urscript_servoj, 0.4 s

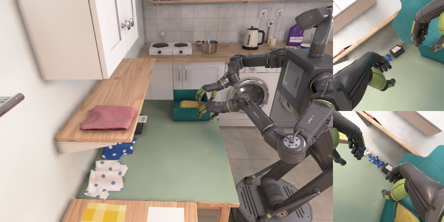R joints 67 44 -81 122 12 -63 79, 525 -73 1004, 42 19 -89, 87 18 45, 32, tips 15 23 124, 21 70 125, 4 70 126, -12 70 122, -27 73 109. L joints 56 41 -68 120 14 -64 68, 527 71 999, 40 -21 -89, -87 20 -44, 32, tips 15 -23 124, 21 -70 125, 4 -70 125, -12 -70 121, -28 -73 109. Torso joints 458. Base. Camera 672 1068 1625, 5 -86 -51, -100 -4 -3
servoj([1.1653, 0.7718, -1.4186, 2.1244, 0.2112, -1.1040, 1.3845]) # right
rq_move(171) # right
set_thumb([0.015, 0.023, 0.124]) # right
set_index([0.021, 0.070, 0.125]) # right
set_middle([0.004, 0.070, 0.126]) # right
set_ring([-0.012, 0.070, 0.122]) # right
set_little([-0.027, 0.073, 0.109]) # right
servoj([0.9731, 0.7149, -1.1894, 2.0965, 0.2388, -1.1139, 1.1832]) # left
rq_move(171) # left
set_thumb([0.015, -0.023, 0.124]) # left
set_index([0.021, -0.070, 0.125]) # left
set_middle([0.004, -0.070, 0.125]) # left
set_ring([-0.012, -0.070, 0.121]) # left
set_little([-0.028, -0.073, 0.109]) # left
set_torso([0.458])
set_base([0.000, 0.000, 0.0000])

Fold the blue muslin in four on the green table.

servoj([1.1632, 0.7814, -1.4173, 2.1262, 0.2114, -1.0949, 1.3856]) # right
rq_move(170) # right
set_index([0.021, 0.071, 0.125]) # right
set_ring([-0.012, 0.071, 0.122]) # right
set_little([-0.028, 0.072, 0.109]) # right
servoj([0.9758, 0.7055, -1.1919, 2.0942, 0.2365, -1.1225, 1.1823]) # left
rq_move(170) # left
set_ring([-0.012, -0.070, 0.122]) # left
set_little([-0.027, -0.072, 0.109]) # left
set_base([0.000, 0.040, 0.0000])
